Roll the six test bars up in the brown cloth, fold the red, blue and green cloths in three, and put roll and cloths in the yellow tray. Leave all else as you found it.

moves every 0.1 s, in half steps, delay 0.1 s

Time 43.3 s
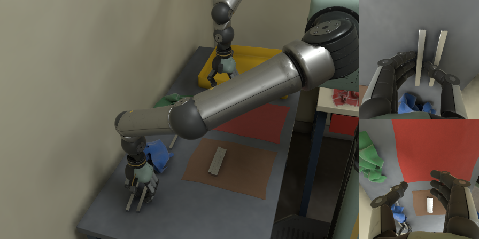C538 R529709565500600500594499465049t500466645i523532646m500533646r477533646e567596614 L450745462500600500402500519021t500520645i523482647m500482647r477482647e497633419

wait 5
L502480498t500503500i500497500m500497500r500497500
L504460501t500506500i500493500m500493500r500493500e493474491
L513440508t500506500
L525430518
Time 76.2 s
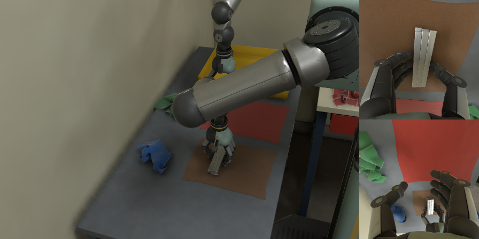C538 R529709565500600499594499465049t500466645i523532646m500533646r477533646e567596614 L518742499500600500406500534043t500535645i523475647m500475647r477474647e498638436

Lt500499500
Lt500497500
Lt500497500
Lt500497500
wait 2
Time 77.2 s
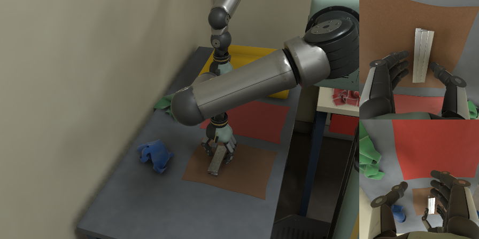C538 R523714557500600500594500465049t500466645i523532646m500533646r477533646e558600607 L518736498500600500406500534044t500532645i523470647m500470647r477470647e496634434

R480516462 L499472494
R494504485
hold
hold
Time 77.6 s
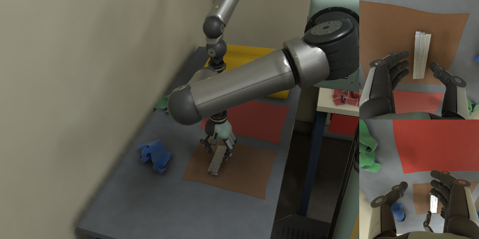C538 R520716552500600500594501466049t500466645i523532646m500533646r477533646e554602603 L518732497500600500406500534044t500532645i523470647m500470647r477470647e495633433

hold
hold
hold
hold
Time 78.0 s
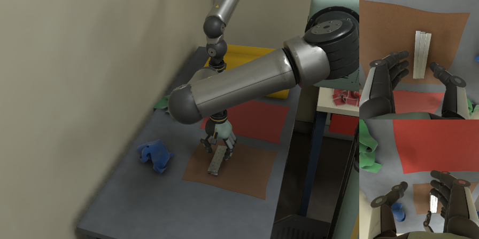C538 R520716552499600500594501466049t500466645i523532646m500533646r477533646e554602603 L518732497500600500406500534044t500532645i523470647m500470647r477470647e495633433

hold
R492506485t500503500i500497500m500497500r500497500 L491498494t500496500i500504500m500504500r500503500
R483514467500500498500t500505500i500495500m500495500r500495500 L476496488t500495500i500505500m500506500r500505500
R473524447e460522449 L457494479500500498500t500495500i500505500
R465532433498500498500t500505500i500495500m500495500r500495500e454526435 L446494473499502496500t500499500i500501500m500501500r500501500
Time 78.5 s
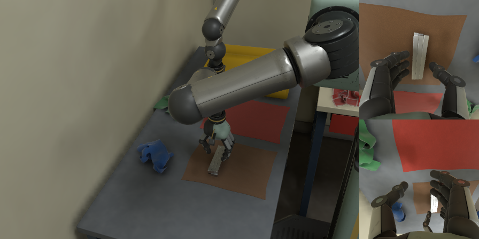C538 R518718547500600500594500466044t500468645i523530646m500530646r477530646e549605597 L514732495500600500406500534037t500529645i523473647m500474647r477473647e495631430

R461534429498500498500t500505500i500496500m500496500r500496500 L442496472t500494498i500503499m500503499r500502499
R465538429499500496500t500505500i500496500m500496500r500496500 L444498472498500498500t500498500i500502500m500501500r500501500
R469542434t500507498 L444506480500500498500t500497500m500502500
R475550443498500498500t500501500i500499500m500499500r500499500 L448518485499500496500t500493498i500504499m500504499r500504499
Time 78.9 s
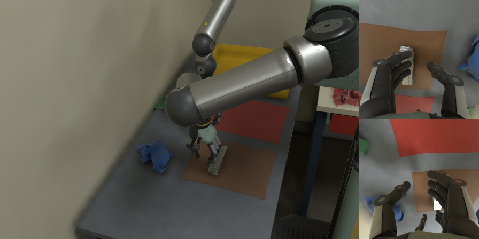C538 R510726532503600499594496465034t500473645i523525646m500525646r477525646e541612581 L501732489503600499406503535031t500525644i523476646m500476646r477475646e495628424

R483546457t500503499i500499500m500499500r500499500 L459520491t500500501i500501500m500501500r500501500
R491536472t500509498i500495499m500495499r500495499 L472516497t500501500m500499500r500501500
R496518487t500501500i500499500m500499500r500499500 L488508500t500503501i500499501
R501504496500500500500t500498501
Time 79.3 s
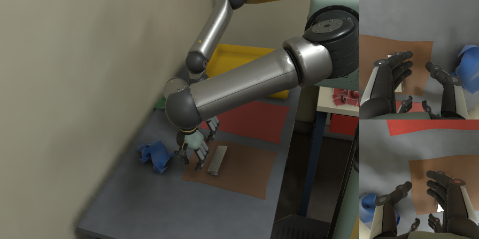C538 R506736524505600498594495465026t500479643i523522646m500522646r477522646e538619573 L493736488505600498406505535029t500524645i523477646m500477646r477476646e495628425

R504498501 Li500499500
hold
hold
hold
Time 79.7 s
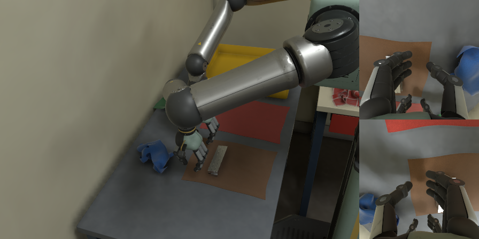C538 R506736523505600498594495466030t500475645i523523646m500523646r477523646e538619573 L493736488504600498406505535031t500525645i523476647m500477646r477476646e495628425

hold
R502498502 L504498503
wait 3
R504506501 L502504500
R504512501 L502512500
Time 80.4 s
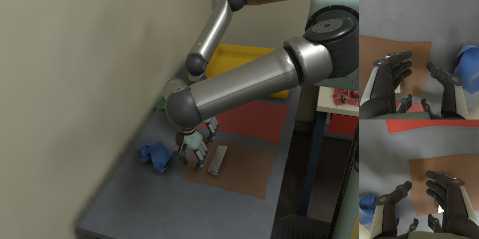C538 R506736524505600498594495465030t500475645i523523646m500523646r477523646e538619573 L493736488504600498406505535031t500525645i523476647m500477646r477476646e495629425

R506520499 L502520500
R506524499 L504524501
R508528499 L504526499
R506526499 L504526499
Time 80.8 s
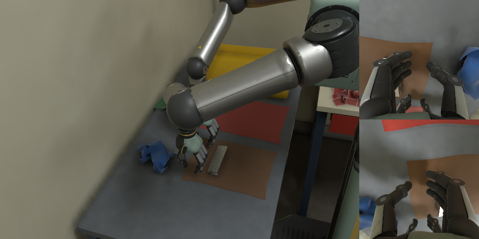C538 R507742523505600498594495466030t500475645i523523646m500523646r477523646e539623571 L493742488504600498406505535031t500525645i523476647m500477646r477476646e496632426

R506520499 L504520501
R504516501 L504514503
R504508501 L502506500
hold
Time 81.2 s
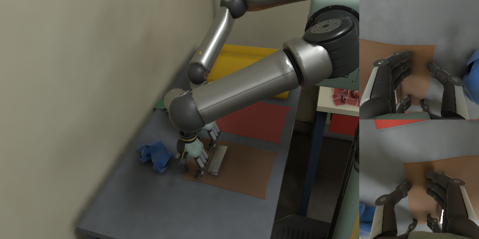C538 R507744523504600499594496465029t500477644i523523646m500523646r477523646e539625570 L493745488504600498406504535030t500524644i523476647m500477646r477476646e496633427

Rt500498501
hold
Rt500499501i500499500m500499500r500499500 Lt500500501i500502500m500501500r500501500
Rt500503501i500496500m500496500r500496500 L504502499t500496500i500505500m500505500r500504500
R508506499 L506502499
R512506498t500503501i500496501m500496501r500496501 L509504497t500496500i500505500m500505500r500504500
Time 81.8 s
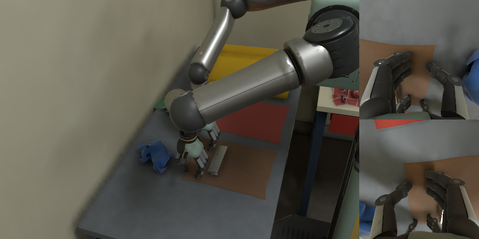C538 R507744523503600499594496465026t500477644i523521646m500521646r477521646e539625570 L493745488504600499406504535027t500523645i523479647m500479646r477478646e496633427

R512504498t500504500i500496500m500496500r500496500 L511502496t500496500i500505500m500505500r500504500
R512504500i500496500m500495500r500495500 L511502496i500505500m500505500r500504500
R512504500t500504501i500495500m500495500r500495500 L509502495t500497500i500505500m500505500r500504500
R512504500t500503501i500495500m500495500r500495500 L509502495t500497501i500505500m500505500r500504500
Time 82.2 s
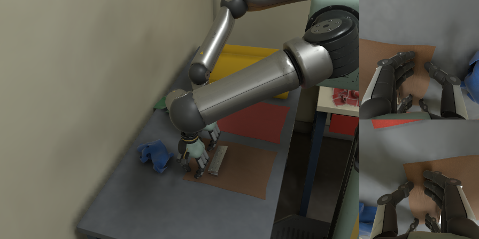C538 R508744523504600499594496466018t500481644i523517646m500516646r477516646e539625571 L495745488504600499406504535017t500519644i523484647m500484646r477483646e496634426

R512504500t500503501i500495500m500495500r500495500 L511502498t500497501i500505500m500505500r500504500
R510504500t500504501i500495500m500495500r500495500 L511502498t500497501i500505500m500505500r500504500
R510504500t500504501i500495500m500495500r500495500 L511502496t500496500i500505500m500505500r500504500
R511504498t500504500i500495500m500495500r500495500 L509502495t500496500i500505500m500505500r500504500
